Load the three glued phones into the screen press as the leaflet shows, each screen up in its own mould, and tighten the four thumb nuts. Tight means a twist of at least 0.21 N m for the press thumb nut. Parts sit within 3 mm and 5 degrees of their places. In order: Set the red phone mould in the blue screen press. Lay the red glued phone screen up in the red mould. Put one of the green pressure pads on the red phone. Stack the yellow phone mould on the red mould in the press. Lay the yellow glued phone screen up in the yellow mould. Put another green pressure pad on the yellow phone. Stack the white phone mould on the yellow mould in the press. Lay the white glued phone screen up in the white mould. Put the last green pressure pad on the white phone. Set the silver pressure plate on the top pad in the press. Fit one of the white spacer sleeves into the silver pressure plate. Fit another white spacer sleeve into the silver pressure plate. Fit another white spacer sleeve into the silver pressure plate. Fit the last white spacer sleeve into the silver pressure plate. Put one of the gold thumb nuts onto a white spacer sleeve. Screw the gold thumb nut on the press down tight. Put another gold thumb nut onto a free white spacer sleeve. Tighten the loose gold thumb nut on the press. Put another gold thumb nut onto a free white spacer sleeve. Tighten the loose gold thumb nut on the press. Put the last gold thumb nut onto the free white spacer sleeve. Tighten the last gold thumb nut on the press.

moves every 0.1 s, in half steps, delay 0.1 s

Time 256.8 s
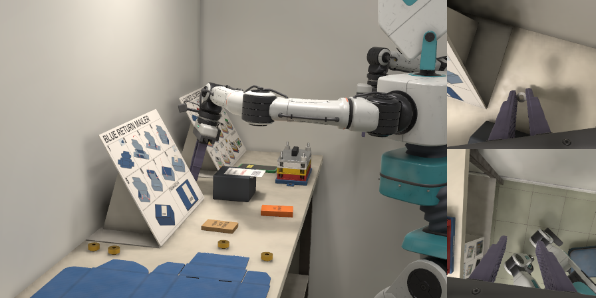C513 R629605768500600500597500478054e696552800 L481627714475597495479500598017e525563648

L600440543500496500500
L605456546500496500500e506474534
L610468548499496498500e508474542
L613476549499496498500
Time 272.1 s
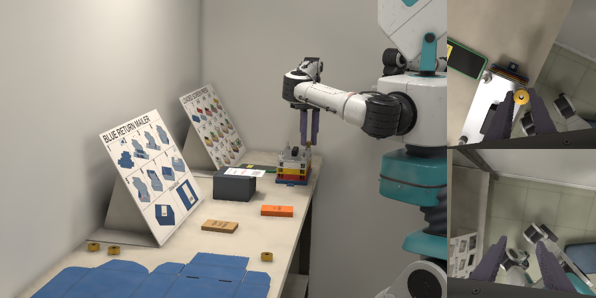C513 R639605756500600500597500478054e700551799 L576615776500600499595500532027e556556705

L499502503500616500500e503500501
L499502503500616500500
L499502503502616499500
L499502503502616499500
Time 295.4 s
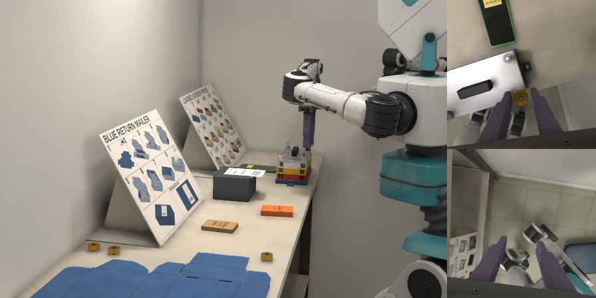C513 R639606757500600500597500478054e700551799 L576616777500600500528500596035e556557705

L500498500500476500500
hold
hold
hold
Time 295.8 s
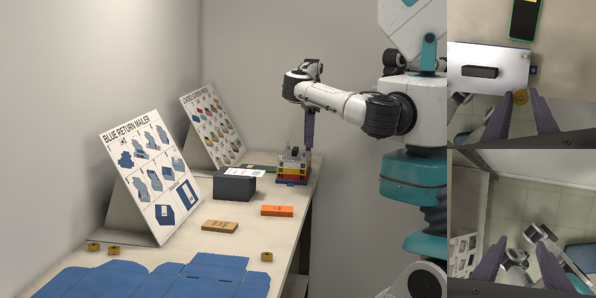C513 R639606757500600500597500477054e700551799 L576616777500600500498500600032e556556705

hold
hold
L499500503502550499500
L499500503502598499500
L499500503502616499500e497502499
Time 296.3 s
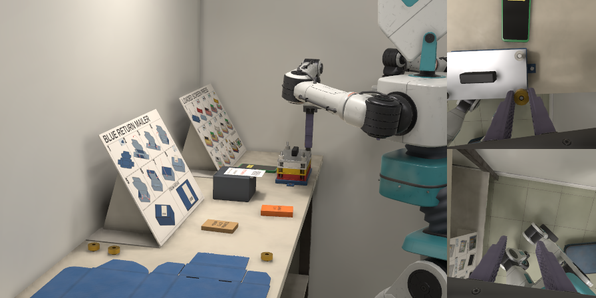C513 R639606757500600500597500478054e700551799 L576616777500600500512500599025e556556705

L499500503502618499500
L499500503502618499500
L499500503500618500500e499504498
L499500503500618500500
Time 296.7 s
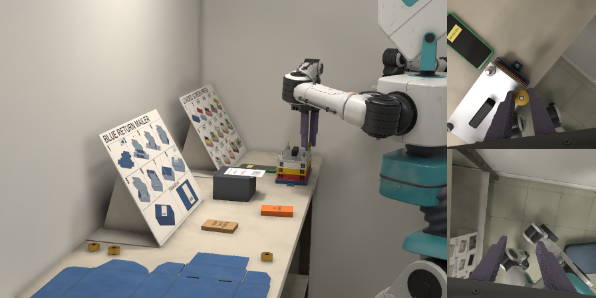C513 R639606756500600500597500478054e700551799 L576616777500600500583500556025e556557705

L499500503500618500500
L499500503500618500500e499500498
L499500503499618498500
L501500502499618498500
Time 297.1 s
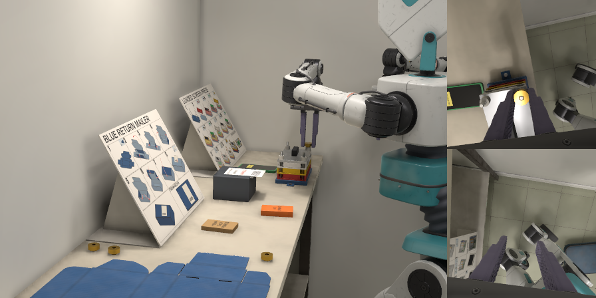C513 R639606756500600500597500478054e700551799 L576616777500600500592500462025e556558705

L501500502500618500500e499502498
L501500502500618500500
L501500502500618500500
L501500502499616498500e503498501
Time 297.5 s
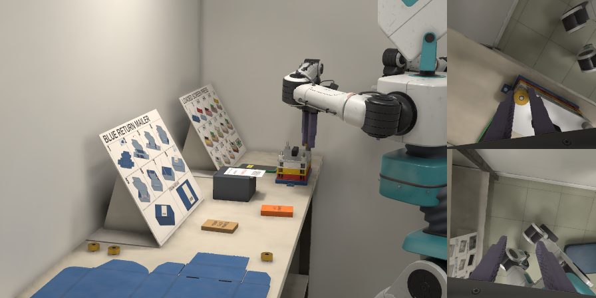C513 R639606757500600500597500478054e700551799 L576616777500600500540500408025e556558705

L501500502499616498500
L501500502500618500500
L501500502500610500500
L501500502500570500500e499500498
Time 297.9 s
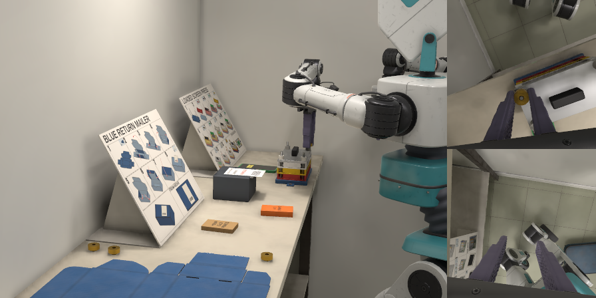C513 R639605757500600500597500477054e700551799 L576616777500600500447500415025e556559705

hold
hold
hold
L501500502502552499500
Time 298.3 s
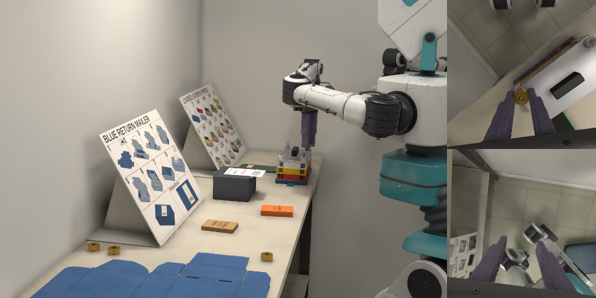C513 R639606756500600500597500478054e699551799 L576616777500600500432500427026e556559705

L501500502500594500500
L501500502500570500500
L501500502500528500500
hold
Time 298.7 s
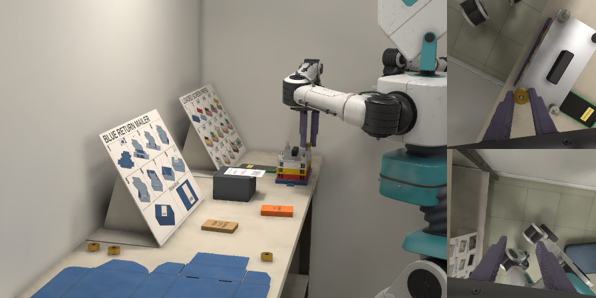C513 R639606757500600500597500478054e700551799 L576616777500600500408499461028e556559705

L502500499
Le499494498
hold
hold
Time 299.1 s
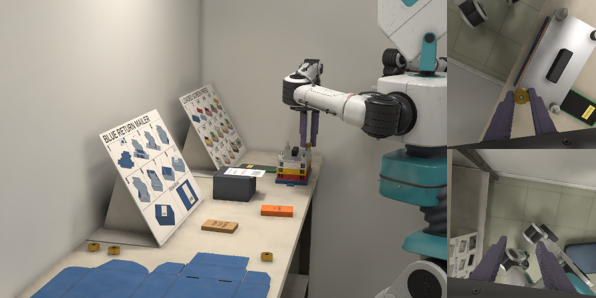C513 R639606757500600500597500477054e700551799 L576616777500600500407500464027e556559705

L502500499499500498510
L502500499499500498508
hold
hold
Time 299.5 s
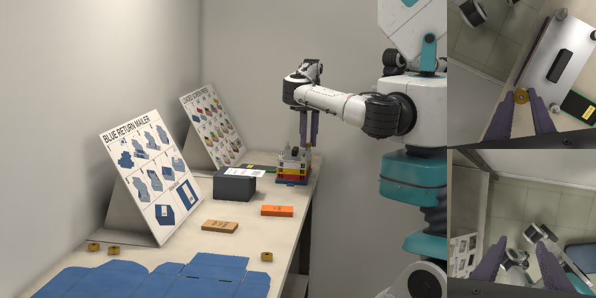C513 R639606757500600500597500477054e700551799 L576616777500600500407500464027e556559705

hold
hold
hold
hold
R475500477 L498474501
